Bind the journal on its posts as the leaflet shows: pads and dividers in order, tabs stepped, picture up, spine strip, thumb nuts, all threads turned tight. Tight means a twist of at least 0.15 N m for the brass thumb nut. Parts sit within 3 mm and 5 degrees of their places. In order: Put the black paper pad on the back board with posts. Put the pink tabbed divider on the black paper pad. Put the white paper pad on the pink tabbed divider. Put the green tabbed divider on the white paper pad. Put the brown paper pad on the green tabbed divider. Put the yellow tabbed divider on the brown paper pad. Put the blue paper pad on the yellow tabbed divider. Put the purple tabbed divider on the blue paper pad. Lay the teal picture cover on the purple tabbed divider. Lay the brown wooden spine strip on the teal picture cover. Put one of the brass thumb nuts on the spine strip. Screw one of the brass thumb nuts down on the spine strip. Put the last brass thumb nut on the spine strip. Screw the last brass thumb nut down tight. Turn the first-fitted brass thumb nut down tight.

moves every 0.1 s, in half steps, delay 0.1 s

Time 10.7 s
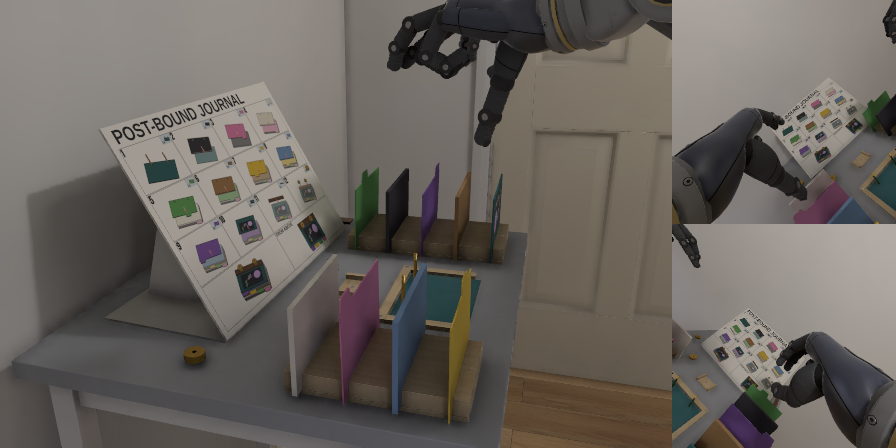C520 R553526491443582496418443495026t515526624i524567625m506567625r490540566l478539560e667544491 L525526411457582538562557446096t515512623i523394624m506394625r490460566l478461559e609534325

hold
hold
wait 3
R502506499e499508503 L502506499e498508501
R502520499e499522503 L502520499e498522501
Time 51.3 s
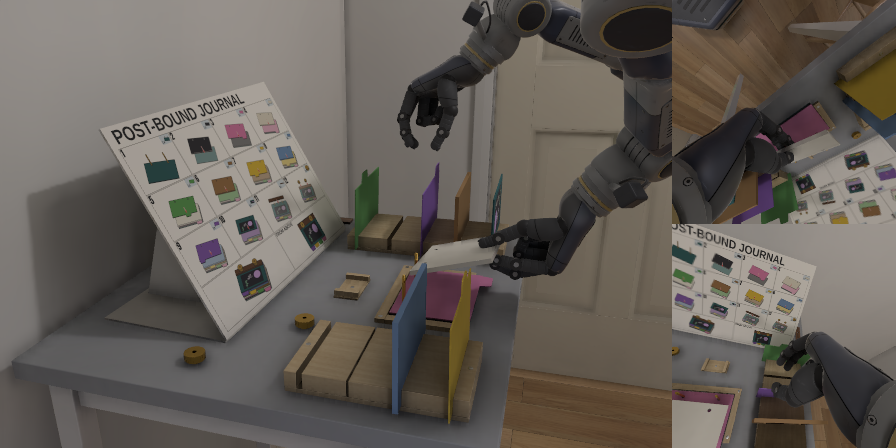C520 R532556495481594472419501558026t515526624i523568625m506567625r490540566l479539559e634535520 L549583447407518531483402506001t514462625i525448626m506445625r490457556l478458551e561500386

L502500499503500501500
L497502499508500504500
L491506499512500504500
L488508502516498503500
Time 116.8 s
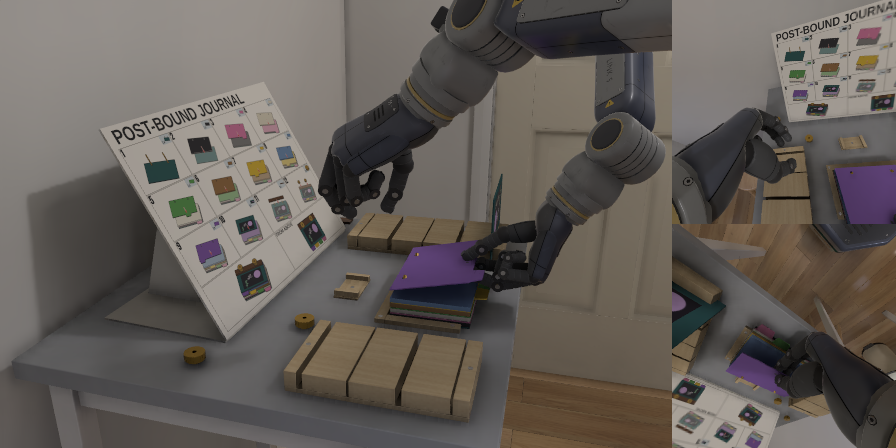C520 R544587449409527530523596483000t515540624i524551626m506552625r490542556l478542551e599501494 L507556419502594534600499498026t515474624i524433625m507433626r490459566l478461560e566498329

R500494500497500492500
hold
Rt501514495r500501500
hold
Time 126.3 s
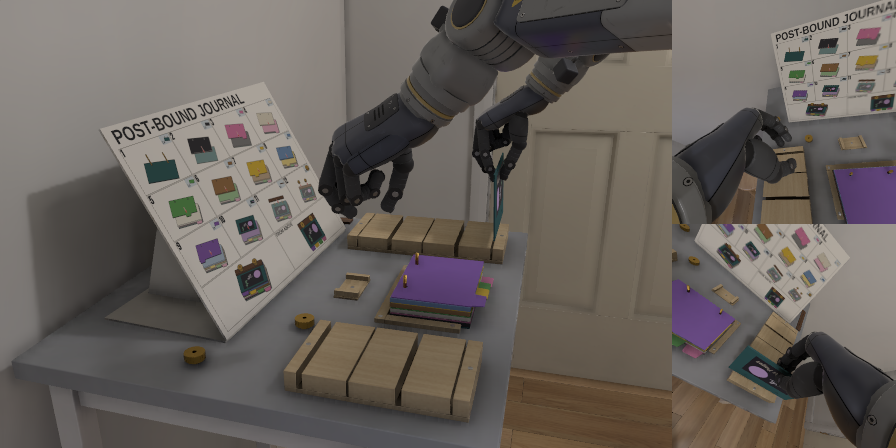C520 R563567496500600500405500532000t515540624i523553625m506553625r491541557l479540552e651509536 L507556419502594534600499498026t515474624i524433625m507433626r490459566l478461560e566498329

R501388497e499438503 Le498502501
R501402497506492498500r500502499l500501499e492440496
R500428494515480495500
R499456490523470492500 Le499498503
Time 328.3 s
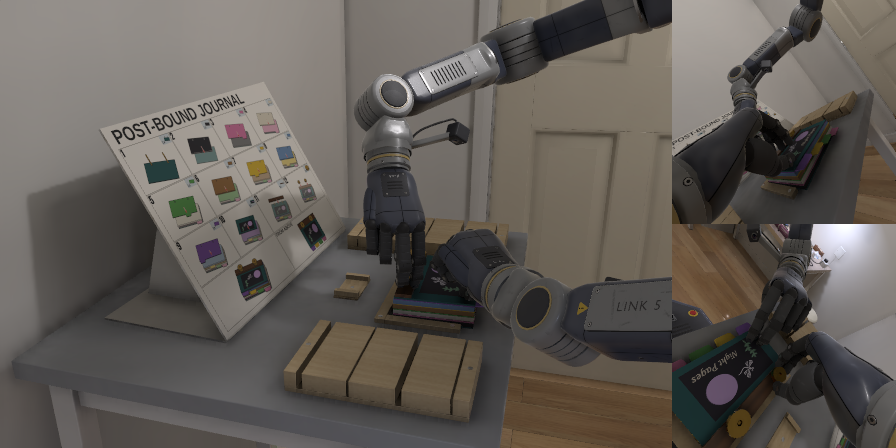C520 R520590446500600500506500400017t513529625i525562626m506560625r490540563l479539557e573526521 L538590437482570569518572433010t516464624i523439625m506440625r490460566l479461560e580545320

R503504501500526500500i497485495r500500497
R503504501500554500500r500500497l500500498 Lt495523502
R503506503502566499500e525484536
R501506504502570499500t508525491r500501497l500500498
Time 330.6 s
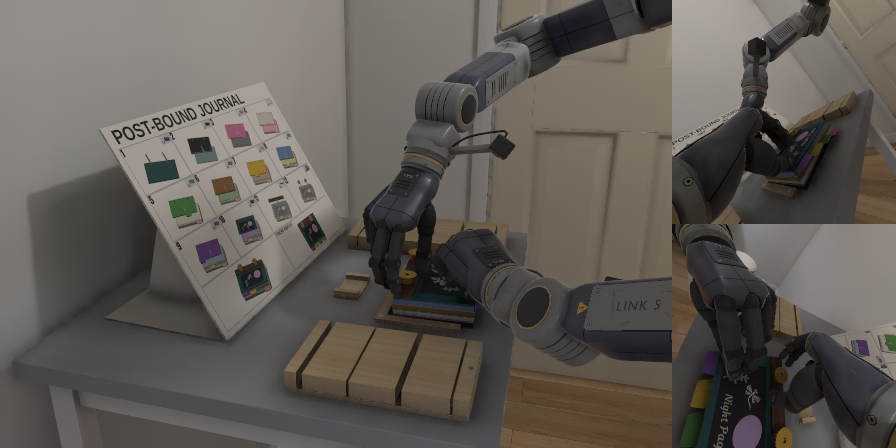C520 R520590446500600500434500425050t517514624i523582625m506575625r490541564l479539557e580525529 L538590438482570569518572433010t515465624i523439625m506440625r490460566l479461560e580545320

R501502502500438500500t501501501i501494501l500500502
R499502503500432500500t498498501i501499501 Lt497524502
R502502499498430501500t496503500i500498499m501499500
R504502499498430501500t496513498i499493499m500495499r500500498l501501499
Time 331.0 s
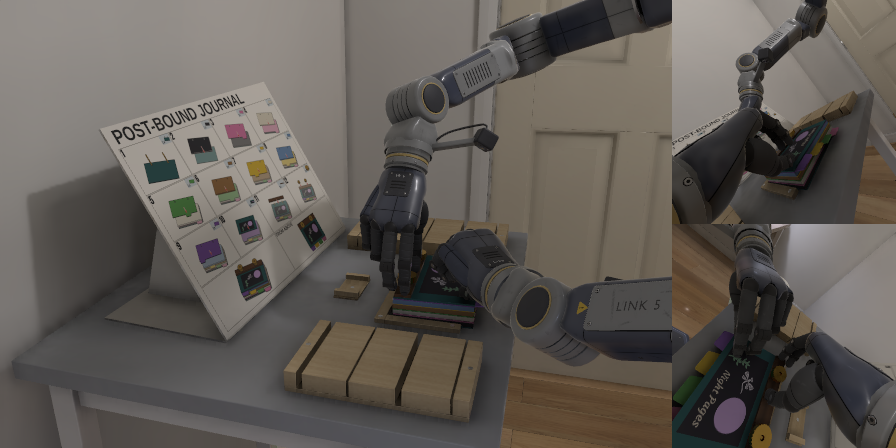C520 R520590446500600501471501404049t520513625i524580626m506575625r490541566l478539559e577525526 L538590438482570569518572433010t515465624i523439625m506440625r490460566l479461560e580545320

R503502501498450501500t497523496i499488498m500491498r500500497l501501497e476502472 Lt496525502
Rt499522496i499488499m500491498
R500500500500496500500t498493502i501502501m500506502r500500502l500500502
R500500500t498487502i501505501r500500502l500500502
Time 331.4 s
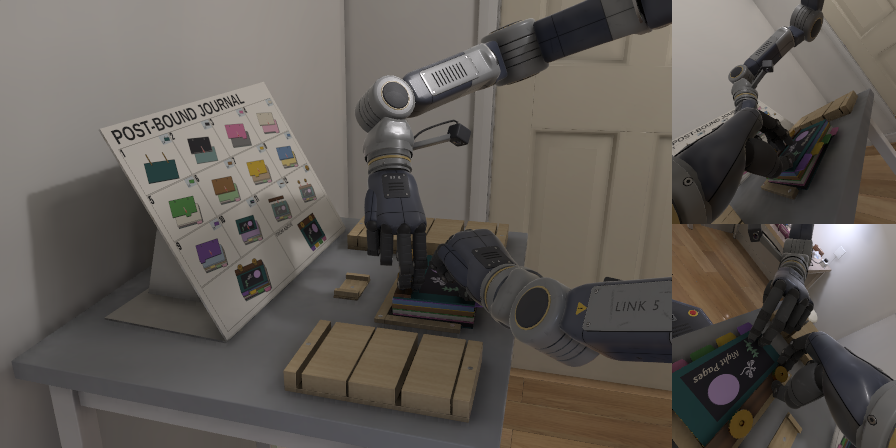C520 R521590446500600500506500400025t516529622i523571625m506566623r490541563l479540557e573526521 L538590438482570569518572433011t516465624i523439625m506440625r490460566l479461560e580546320

Rt498486502i501506501r500500502 Lt496525502
Rt499489501i500502500m500502500l500499501
Rm500501500
Rt500499501i500497500m500498500
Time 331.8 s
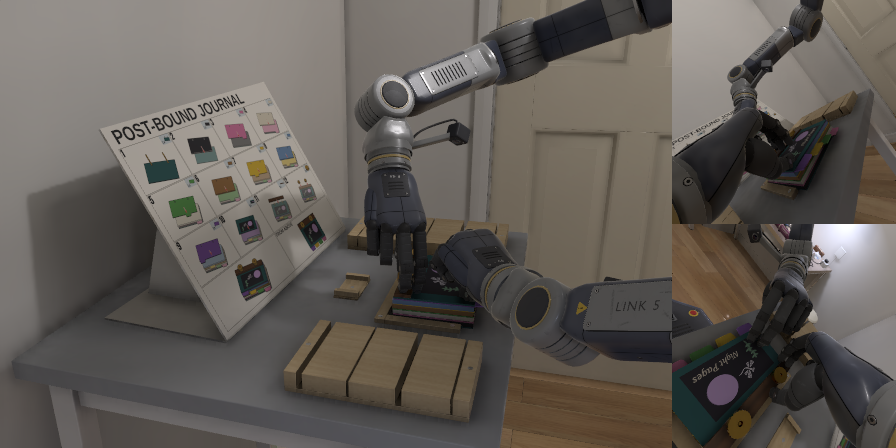C520 R520590445500600500506500400043t515518625i524576626m506575625r490541565l479539559e573526521 L538590438482570569518572433011t515466623i523439625m506440625r490460566l479461560e580546320

Rt500506500i500494500m500495500
Ri500494500m500495500
Rt500508499i500494500m500495500
Ri500494500m500495500
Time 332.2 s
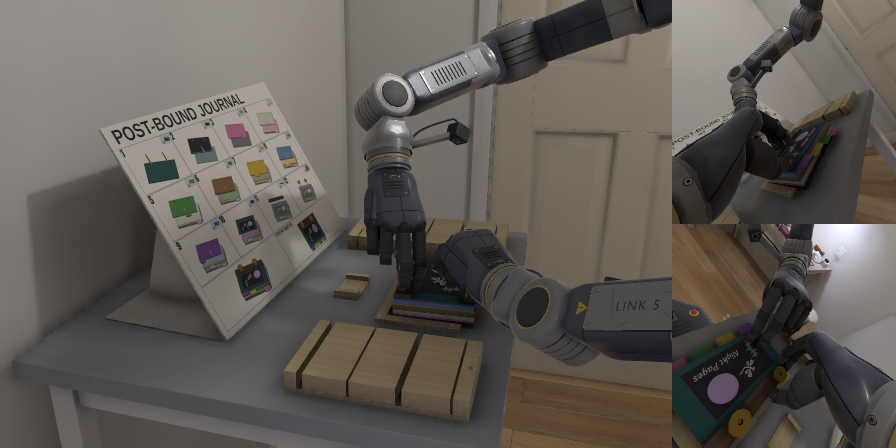C520 R520590446500600500506500400035t515519625i524569626m506569625r490541565l479539560e573526521 L538590438482570569518572433011t515466623i523439625m506440625r490460566l479461560e580546320

Ri500494500m500495500
Rt500505500i500493500m500495500
Rt500504500i500493499m500495500
Rt500504500i500492499m500495500 Lt497524503
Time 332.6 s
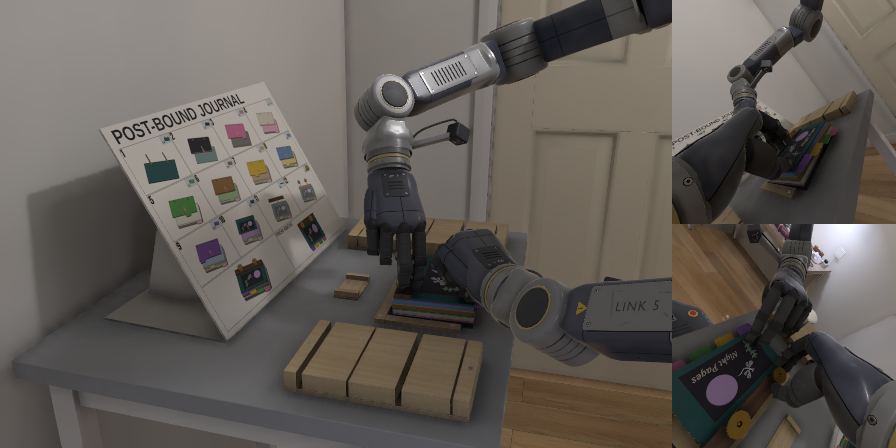C520 R520590445500600500506500400023t515526624i524563626m506564625r490541565l479539560e573526521 L538590438482570570518572433011t515466623i523439625m506440625r490460566l479461560e580546320

Rt500499500i499498499m500495500
Rm500495500
Rt501508499i499495499m500497499
Rt502517496i499490498m500494497r500500498l500501498
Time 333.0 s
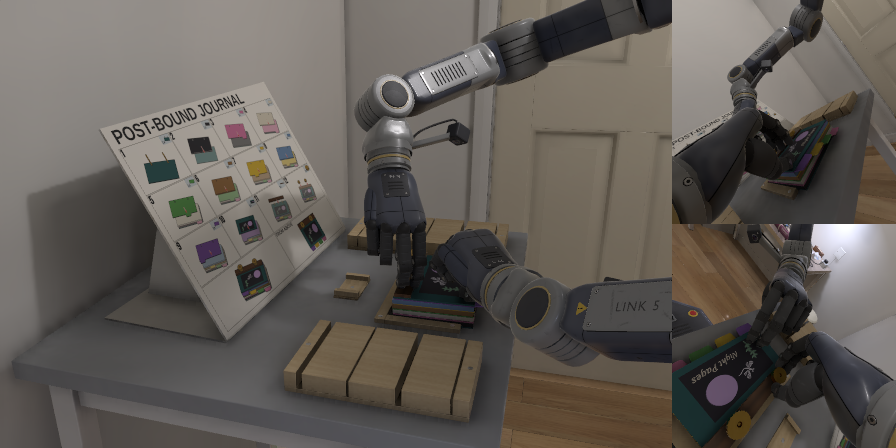C520 R520590445500600500506500400020t515525624i524562626m506559626r490541565l479539560e573526521 L538590438482570569518572433011t515466623i523439625m506440625r490460566l479461560e580546320

Rt503526492i498486496m500491495r500500497l501500497
Rt503525491m500490494l501501497
R501504504502522499500t503526491i497484494m499489494r499500497l501501497 Lt497523503
R503504503502550499500m499489495r499500497
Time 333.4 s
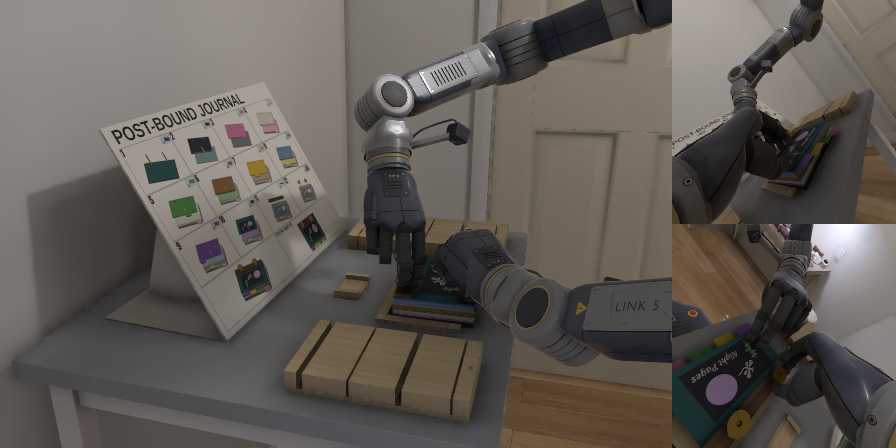C520 R520590445500600500504500400016t514529624i525561626m507559625r491541563l479539556e573526521 L538590438482570569518572433011t515466623i523439625m506440625r490460566l479461560e580546320

R503506503502564499500r500500497l500500498e526490534
R501506504502570499500t508525492r500501497l500500498 Lt497522504
R501506504500570500500
R499504504500570500500t512525492i497488496m499486494r500501497l500501498e520508515
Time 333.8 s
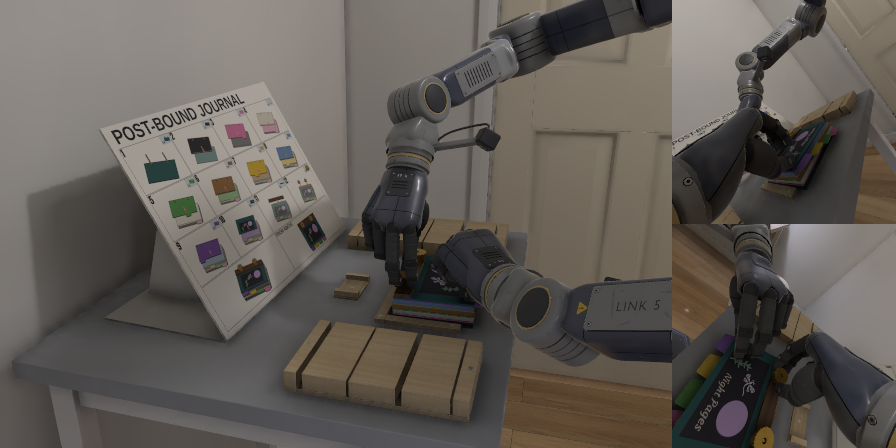C520 R521590445501600500458501409015t509529624i525558625m506560625r490541559l479540553e577524527 L538590438482570569518572433010t515465624i523439625m506440625r490460566l479461560e580546320

R499504504500550500500
R499504504501522502500t514525492r500501498l500501498
Rt515525492l500501499 Lt497524502
hold
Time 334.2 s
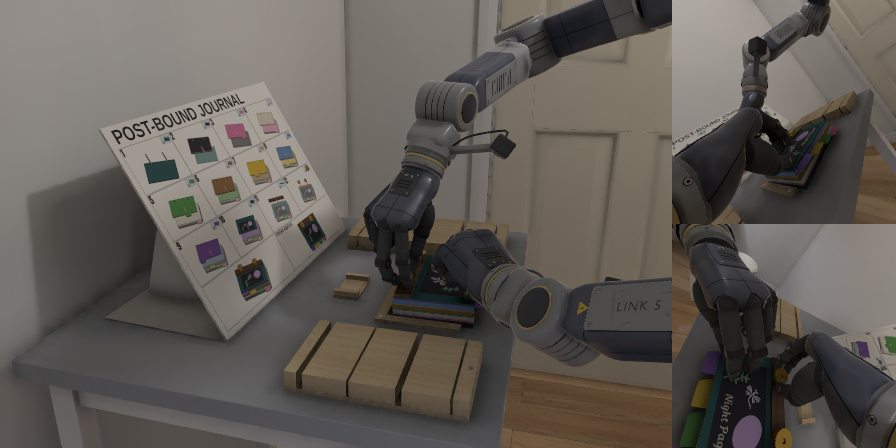C520 R521590445500600500434500424014t508529624i526557625m506560625r490542556l478541551e580525529 L538590437482570569518572433010t515464625i523439625m506440625r490460566l479461560e580546319

R501504502499504498500t515525491i496488495r499501500 Lt497524502
R503504501501524497500 Lt497524502
R503506501502552499500 Lt497525502
R503504501500556500500
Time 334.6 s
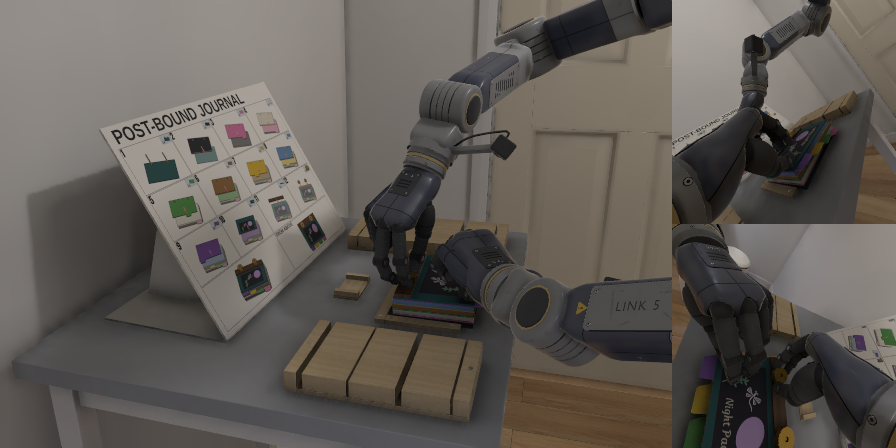C520 R520590446500600500426501433015t512529624i526558625m506559625r490543556l478542551e581526529 L538590438482570569518572433010t515465624i523439625m506440625r490460566l479461560e580546320

R502504499500532500500
hold
Ri495485495m500488494
hold
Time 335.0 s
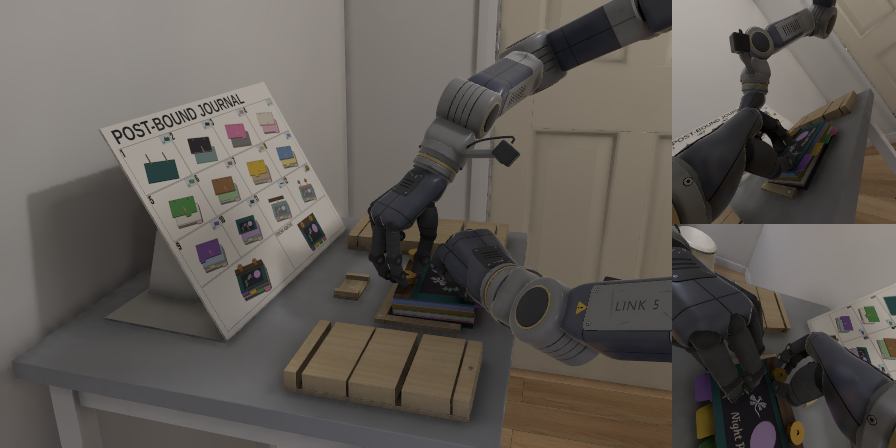C520 R520590446500600500414500449015t515528624i526559626m506559625r489543556l478542551e582532527 L538590438482570569518572433011t515465623i523439625m506440625r490460566l479461560e580546320

R504504499500516500500
R504504499500548500500
R502504499500556500500 Lt497525503
R502504499500534500500
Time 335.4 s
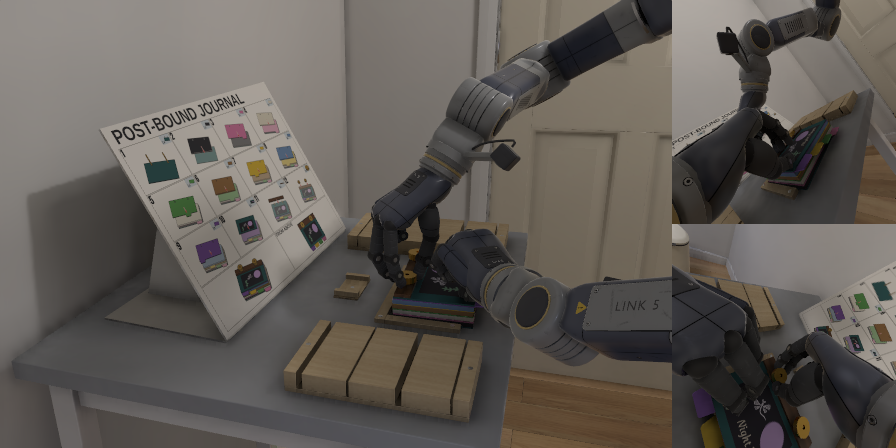C520 R520590446500600500405500468016t514528624i525559626m506559625r489543556l478542551e583536525 L538590438482570569518572433011t515465623i523439625m506440625r490460566l479461560e580546320

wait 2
Rt506521493i497488495m500490495
Rt502508498i499495498m500496498
Rt500499500i500501500m500501500
Rt500498500i500502500m500502500
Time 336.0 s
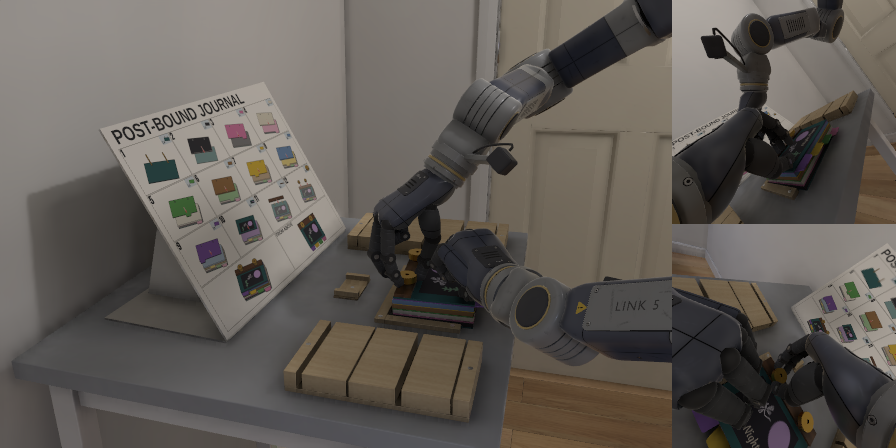C520 R520590446499600500403499477018t516527624i525559626m506559625r489543556l478542551e583540522 L538590438482570569518572433011t515466624i523439625m506440625r490460566l479461560e580546320

Rt501497500i500504500m500503500
Rt501497500i500505500m500504500
Rt500491500i500516500m500513500r500498504l500500502
Rt499493500i500520500m500513500r500499503l501498505
